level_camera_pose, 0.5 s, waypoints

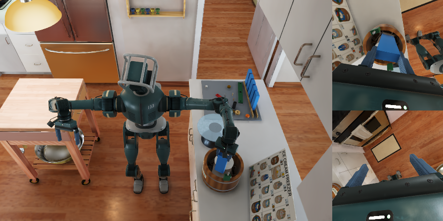R -539 1135 837, 0 91 -42, -94 15 31, 110. L 305 1178 761, 0 100 0, -85 0 52, 54. Base. Camera 1507, 0 73 68, 100 0 0
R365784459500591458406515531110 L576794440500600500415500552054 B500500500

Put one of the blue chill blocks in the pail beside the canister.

L576822441500600500415500552047
